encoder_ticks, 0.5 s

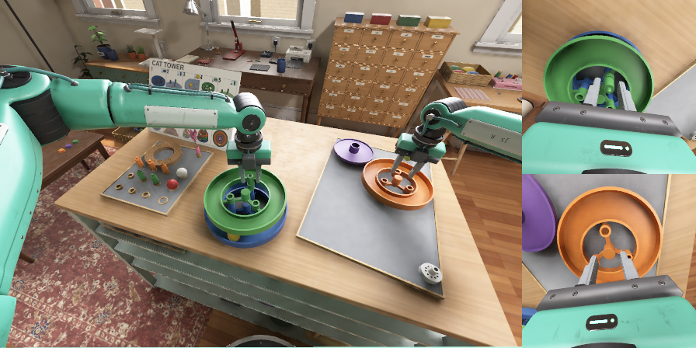R joints 95 61 -104 85 -87 80 -130, 628 -462 71, 1 1 -100, -44 -90 -2, 42. L joints 101 21 -105 98 99 -78 75, 564 29 108, 0 0 -100, 0 -100 0, 32. Torso joints 627. Base. Camera 137 -2 560, 70 0 -71, 0 -100 0
3127,2745,870,3020,1063,2958,567,42,3199,2284,851,3162,3170,1165,2902,32,627,0,0,2048

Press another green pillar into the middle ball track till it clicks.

3127,2745,870,3020,1063,2958,567,42,3241,2350,874,3180,3202,1117,2876,32,628,0,0,2048
